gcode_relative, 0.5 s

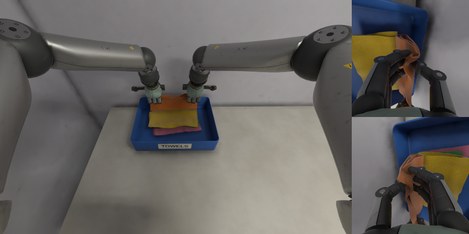R 728 -88 161, 45 1 -89, -89 -1 -45, 4, tips 0 -9 144, 23 4 145, 0 12 147, -23 5 145. L 725 104 161, 45 1 -89, 89 1 45, 6, tips 0 9 143, 23 -8 145, 0 -15 147, -23 -8 145. Base. Head 0 48. Camera 136 0 663, 67 0 -75, 0 -100 0

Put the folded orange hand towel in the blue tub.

T1 G91 G1 X-37.1 Y-1.1 Z-33.7 A-0.1 B-1.7 C0.0 S0.0
T2 G91 G1 X-36.2 Y-0.2 Z-33.4 A0.0 B-1.7 C0.0 S0.0
